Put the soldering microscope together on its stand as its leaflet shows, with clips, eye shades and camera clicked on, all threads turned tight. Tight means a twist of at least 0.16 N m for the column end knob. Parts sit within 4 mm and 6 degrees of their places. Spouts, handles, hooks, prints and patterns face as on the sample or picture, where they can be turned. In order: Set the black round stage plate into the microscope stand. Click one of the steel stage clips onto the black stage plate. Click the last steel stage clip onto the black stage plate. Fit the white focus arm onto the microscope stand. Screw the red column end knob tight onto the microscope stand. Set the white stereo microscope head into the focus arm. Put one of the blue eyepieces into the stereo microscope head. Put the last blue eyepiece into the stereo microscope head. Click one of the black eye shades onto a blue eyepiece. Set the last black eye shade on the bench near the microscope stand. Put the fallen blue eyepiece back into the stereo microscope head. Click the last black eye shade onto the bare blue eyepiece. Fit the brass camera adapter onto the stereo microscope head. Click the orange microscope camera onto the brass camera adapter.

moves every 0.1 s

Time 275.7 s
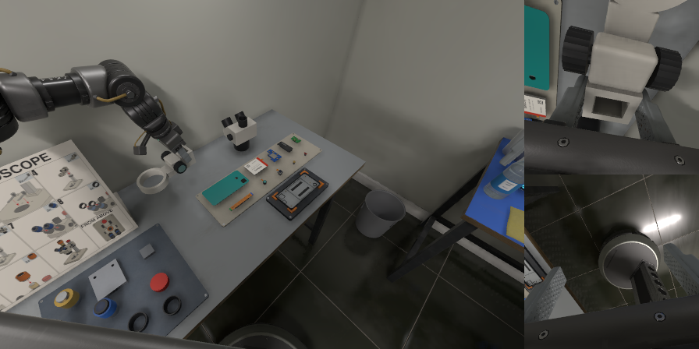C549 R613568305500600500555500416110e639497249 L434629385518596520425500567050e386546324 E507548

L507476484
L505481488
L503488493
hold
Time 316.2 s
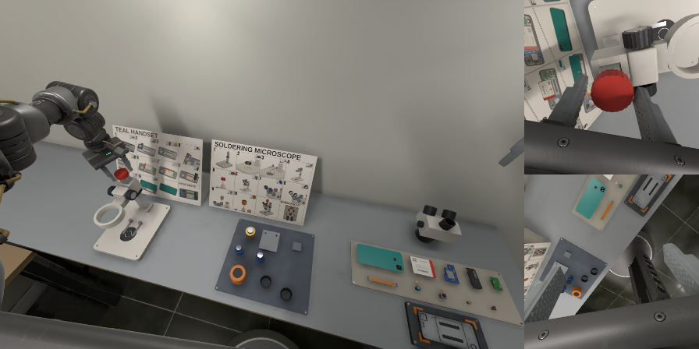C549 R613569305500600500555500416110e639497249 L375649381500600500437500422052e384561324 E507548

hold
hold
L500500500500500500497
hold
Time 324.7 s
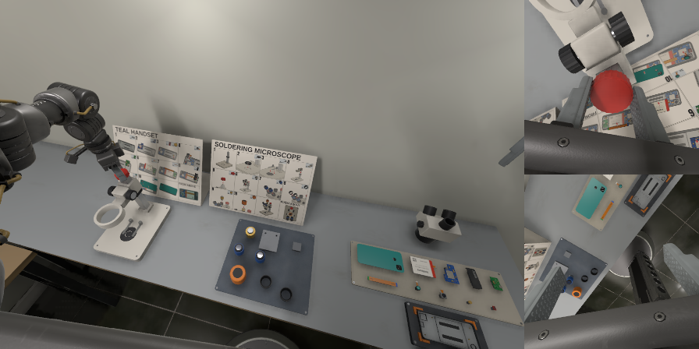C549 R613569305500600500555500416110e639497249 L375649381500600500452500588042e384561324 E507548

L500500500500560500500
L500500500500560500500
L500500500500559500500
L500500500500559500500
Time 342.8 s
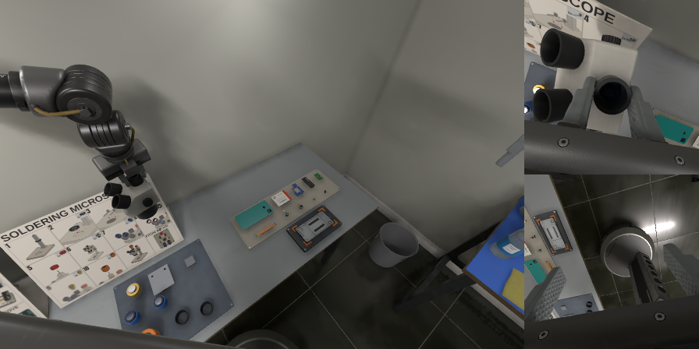C549 R612569305500600499555499416110e640497249 L409624354480596518570501571035e375532313 E507548

L501495498 B500500590
B500500591
B500500591
B500500590
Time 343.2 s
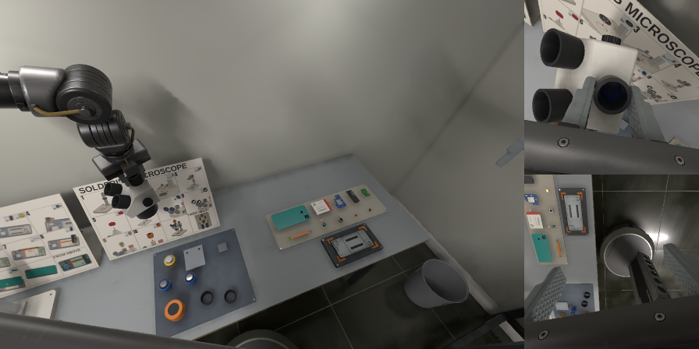C549 R612569305500600499555499416110e640497249 L408623354480596518570501571035e375532313 E507548

B500500588
B500500586
B500500583
B500500581
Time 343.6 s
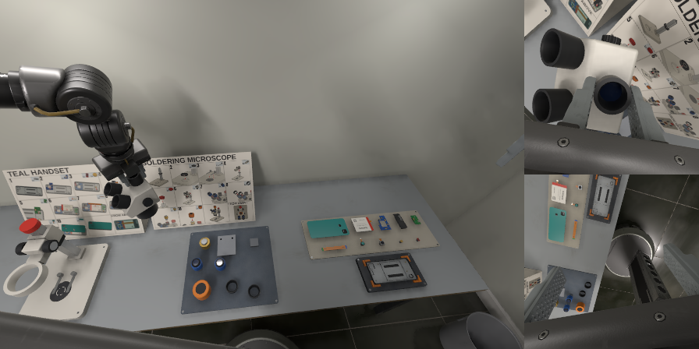C549 R612569305500600499555499416110e639497253 L409623354480596518570501571035e373532309 E507548

B500500577
B500500572
B500500567
B500500562
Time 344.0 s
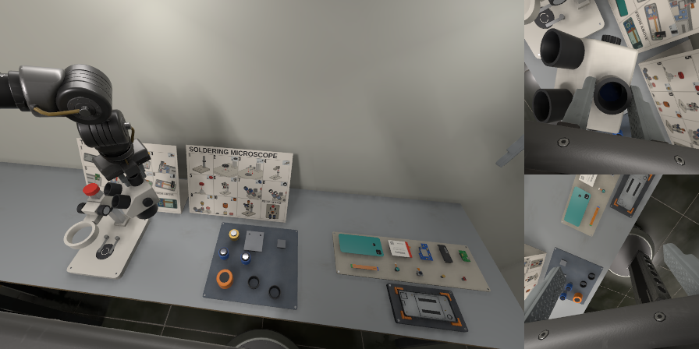C549 R612569305500600499555499416110e640497249 L409624354480596518570501571035e376532313 E507548

B500500557
B500500549
R502500497 L502496499 B500500543
B500500537
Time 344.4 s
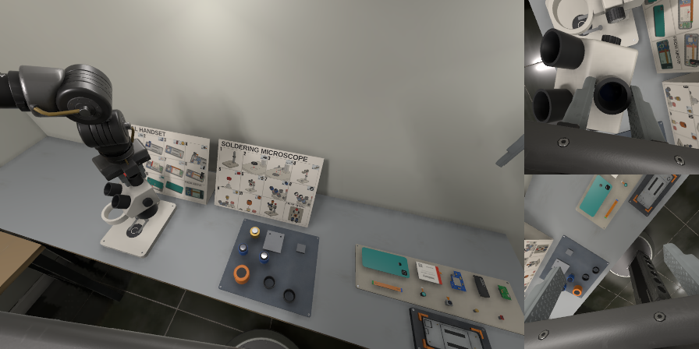C549 R612569305500600499555499416110e640497249 L409623354480596518570501571035e376532313 E507548

L503495499 B500500530
R502500498 B500500522
L503495499 B500500514
R503500498 L503496499499501501500 B500500507
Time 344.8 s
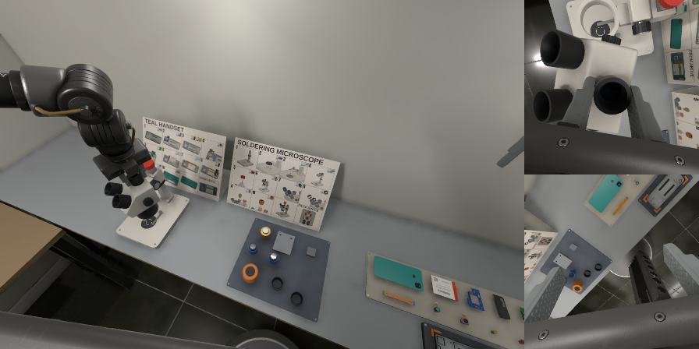C549 R612569305500600499555499416110e640497250 L409623354480596518570501571035e376532313 E507548

hold
hold
hold
hold
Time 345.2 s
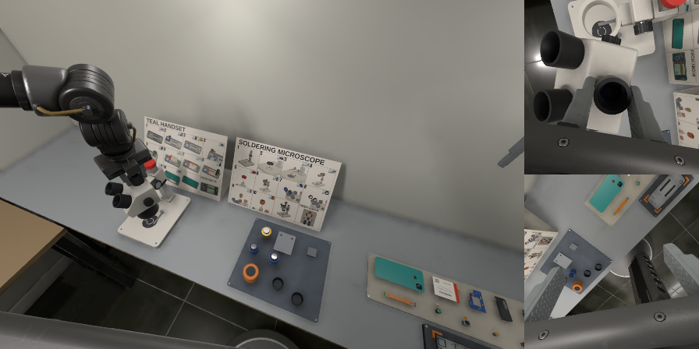C549 R613569305500600500555499416110e640498249 L409623354480596518571502571035e376532314 E507548

hold
L493497503500497501500
L485498509500493501500
L474497517501488502500
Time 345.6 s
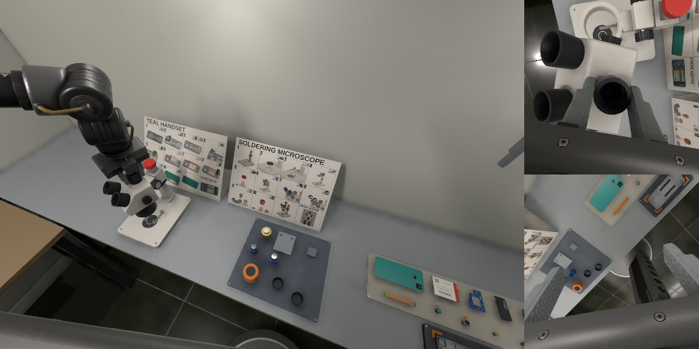C549 R613569305500600500555500416110e640498249 L407624356479596517568502573035e375533314 E507548

L467496522502485503500
L461491525502483503500
L461488524502484503500
L467485520502486503500
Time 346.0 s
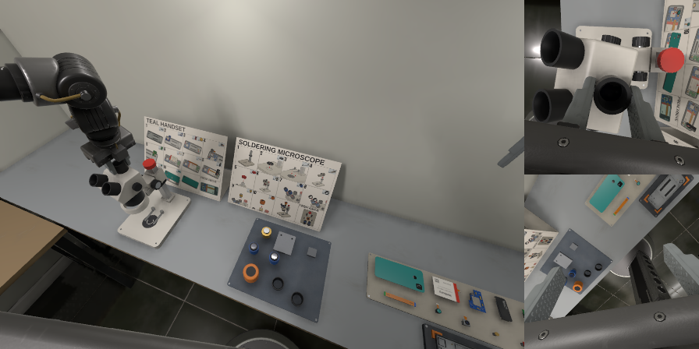C549 R613569305500600500555499416110e640498249 L391622366473595514550501587035e375534313 E507548

L475488515502488503500
L486498508502490502500
L493509504501491502500e505506506
L498516501501493502500e505507506
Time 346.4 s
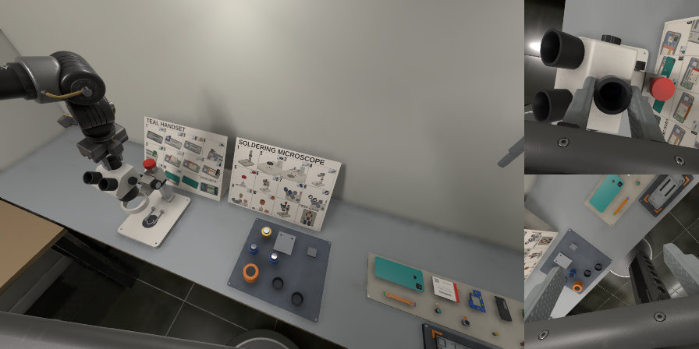C549 R613569305500600500555500416110e640498249 L385624370469594513538499592035e375536314 E507548

L500514500500495501500e505507506
L501508499e503503503
L502500498e502501502
Le502497501
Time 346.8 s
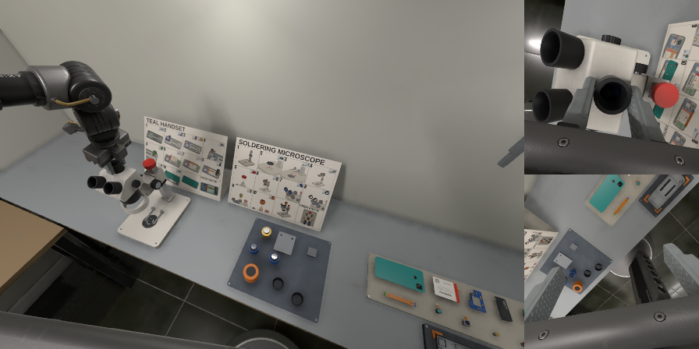C549 R613569305500600499555499416110e640498249 L385628370469594513535499594035e377538315 E507548

hold
hold
hold
hold
hold
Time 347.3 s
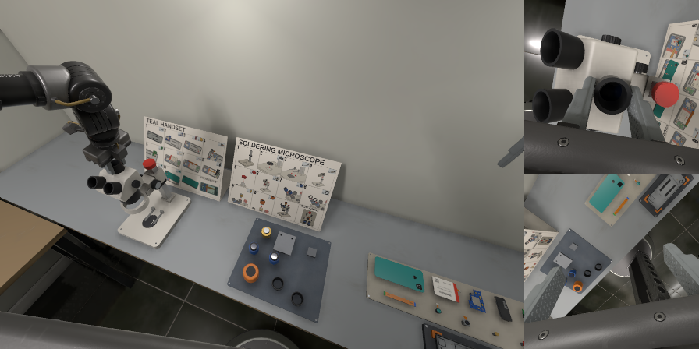C549 R613569305500600500555499416110e640498249 L385628370469594513535499594035e377538316 E507548

L500496498
hold
hold
hold
